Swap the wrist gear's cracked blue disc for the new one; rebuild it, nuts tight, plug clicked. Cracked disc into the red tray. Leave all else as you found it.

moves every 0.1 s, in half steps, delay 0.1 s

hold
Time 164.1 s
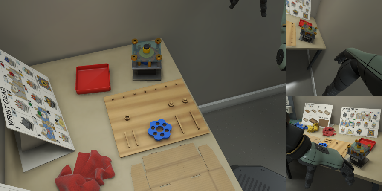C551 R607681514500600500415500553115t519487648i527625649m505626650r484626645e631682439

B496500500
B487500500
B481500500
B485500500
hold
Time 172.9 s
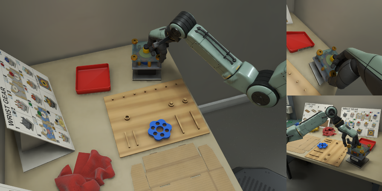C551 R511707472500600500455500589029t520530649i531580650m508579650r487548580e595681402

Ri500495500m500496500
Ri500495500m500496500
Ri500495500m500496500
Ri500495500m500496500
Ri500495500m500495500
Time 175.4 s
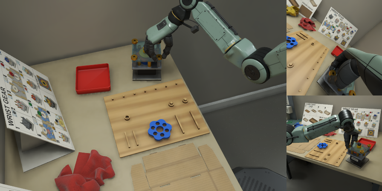C551 R511707472500600500402500479018t522533649i532569650m508570649r487550568e594673421

R500504504m500501500
R490502513t500499500i500500499
R476500520500502500500t500498500i499501500m500502500
R467498519t499496499i499505499m500509500r500499502
R463498517t497498499i499509499m500514501r500498506
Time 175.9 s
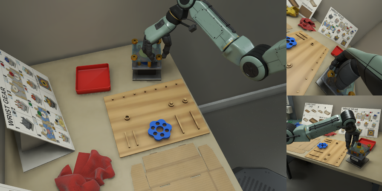C551 R508708473501600499402500478029t523524649i534574651m508571649r487550569e592671423

R463498510t496503499i498509498m500514501r500499507
R464498501t497509499i497507498m500511501r500499507
R473498490t499514499i495502498
R482500479t504513499i494502499m501507501r500500503
R495500471t506511500i498499501m501498501r500500502
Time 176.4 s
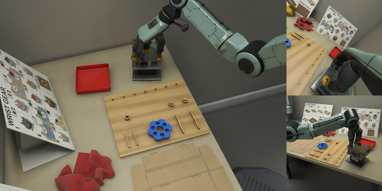C551 R502707473500600500402500478046t512520648i531586649m508585649r487548578e588668424

R503500464i501499501m501498501
R513504468t509504501
R523504474i501497501
R530502486t516499502i500499500m500498499
R537502497t510492503i500497500m499500500
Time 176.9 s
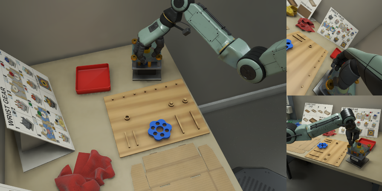C551 R503707468499600500403499477022t506542644i531584650m508582650r487548580e590671420

R532504513t507485505m500499500
R525506525t507477506
R516506536t506470507
R507506538t503465508
R500506531t497459508m500501500
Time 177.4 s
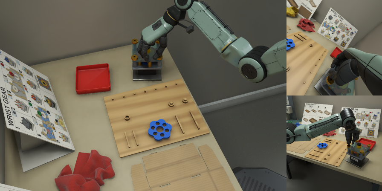C551 R506706471499600500402499478010t529552642i531582650m508581650r487548580e591671421

R493506522501502498500t493458507
R489508510t491454506
R490510501t486454504
R494512494t484457502
R501512487t483460500
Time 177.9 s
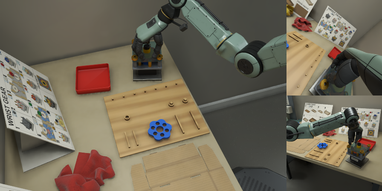C551 R500706472500600500402500480029t529534649i531582650m508582650r487548580e587668424

R512510481t485464499
R522510480t487467498m500501501
R532510487
R538510493t497470498
R541508502t501470499
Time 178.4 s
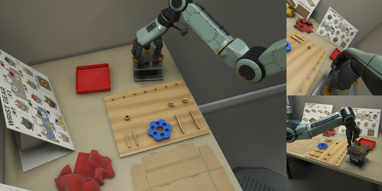C551 R501706467499600501402500479036t510527648i531582650m508582650r487548580e589671420

R541508509t503471500
R538508519t505471501
R533508527t506471501
R522510533t508470501
R512510533t507470501
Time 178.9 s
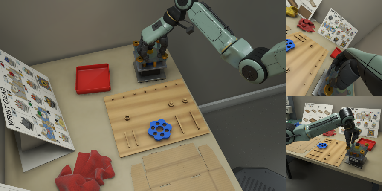C551 R506706470499600500402499478032t516530648i531582650m508581650r487548580e591672420

R502510527
R492510521t500475500
R486508510t496477499
R485506498t496483500
R485502486t498492500i500503501
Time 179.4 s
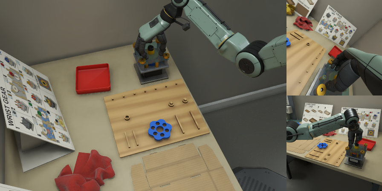C551 R503707475500600500402500479049t520512650i530578649m508582650r487548580e589668424

R485502474t499500500i501507502
R491502466500498500500t500505500i501510502
R498502461t501509500i503514503
R506502464t502512500i503518504
R512506472t501515499i504521504
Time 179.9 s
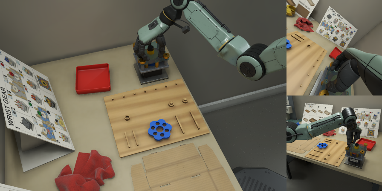C551 R503706470500600501402500479042t518515650i529571647m507581650r487548580e589670422

R517508480t501513499i504520504
R523508486t500509499i504520503
R520508498i503516502m502500500
R514506516i501505500
R506504528t500501500i498492499m501502500
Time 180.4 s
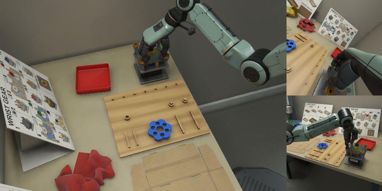C551 R507706469499600500402499479038t519530649i533594651m508581650r487548580e592673419

R497500531i497489499
R489500529i497489498m500500501
R481500519t497495500i499494499m500499500
R475498506t499498500i500498500
R475498494
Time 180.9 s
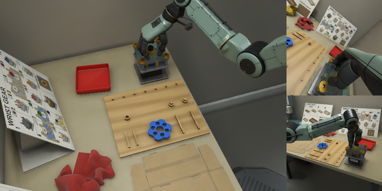C551 R505707475500600500402500478032t519530649i531581650m509582650r487548580e590669424

R482500491
R490500494i501505501
Ri501508501
Ri501510501
R496500495i501511502
Ri502512502
